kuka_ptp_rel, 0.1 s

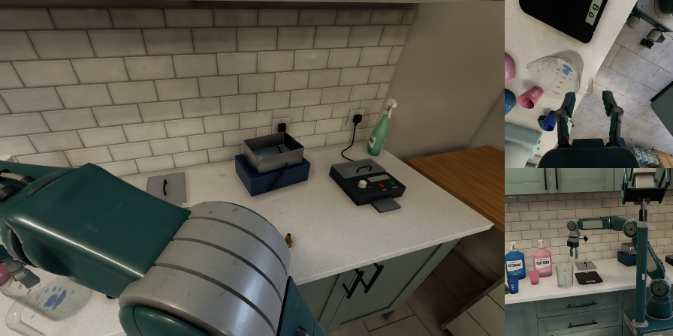R joints -56 21 75 -2 81 -61, 321 446 1139, 6 4 -100, -88 -47 -7, 40. Base. Camera 26 134 1499, 78 -22 -59, -26 -96 0

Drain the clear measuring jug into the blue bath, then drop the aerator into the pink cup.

PTP_REL {A1 0.03, A2 -0.61, A3 0.19, A4 0.00, A5 0.43, A6 -0.04}
